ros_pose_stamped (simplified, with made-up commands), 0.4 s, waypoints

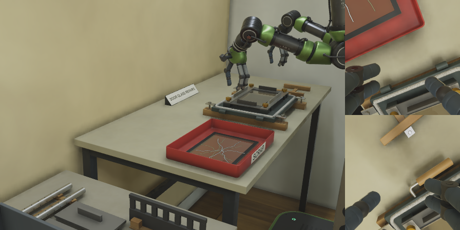R 375 -295 192, 0 0 -100, -86 51 0, 54, tips 0 -36 145, 12 35 147, -12 35 147. L 368 284 193, 0 0 -100, 87 -50 0, 54, tips 0 36 145, 12 -35 146, -12 -35 146. Base. Camera -204 1729 578, 48 -81 -32, -86 -52 2
right_pose: {position: {x: 0.3753, y: -0.2952, z: 0.1921}, orientation: {x: 0.495, y: -0.869, z: 0.000, w: 0.001}}
right_gripper: {position: 0.0535}
right_thumb: {thumb_x: 0.0000, thumb_y: -0.0359, thumb_z: 0.1454}
right_index: {index_x: 0.0115, index_y: 0.0346, index_z: 0.1467}
right_middle: {middle_x: -0.0115, middle_y: 0.0348, middle_z: 0.1469}
left_pose: {position: {x: 0.3676, y: 0.2835, z: 0.1933}, orientation: {x: 0.866, y: 0.500, z: 0.001, w: 0.001}}
left_gripper: {position: 0.0540}
left_thumb: {thumb_x: 0.0000, thumb_y: 0.0362, thumb_z: 0.1454}
left_index: {index_x: 0.0115, index_y: -0.0350, index_z: 0.1462}
left_middle: {middle_x: -0.0115, middle_y: -0.0348, middle_z: 0.1464}
base: {forward: 0.0000, left: 0.0000, turn_left: 0.000}

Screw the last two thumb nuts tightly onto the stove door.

finished: true
